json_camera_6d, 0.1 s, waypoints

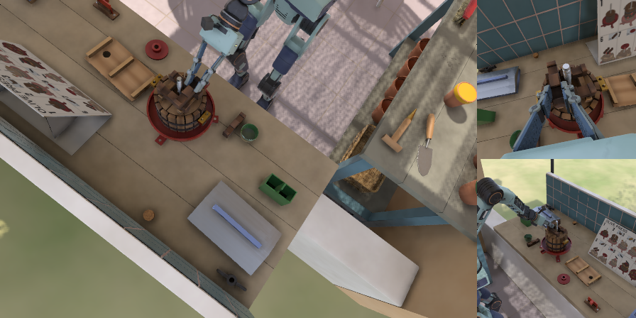R -127 -226 848, -54 72 44, -79 -61 2, 23. Base. Camera 1019, 16 -25 -96
{"arm": {"position": [-0.127, -0.226, 0.848], "rotation": [-0.287, 0.338, -0.896, -0.791, -0.612, 0.023], "gripper": 0.023}, "base": [0.000, 0.000, 0.000]}

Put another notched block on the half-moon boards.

{"arm": {"position": [-0.129, -0.224, 0.854], "rotation": [-0.287, 0.338, -0.896, -0.791, -0.611, 0.023], "gripper": 0.012}, "base": [0.000, 0.000, 0.000]}
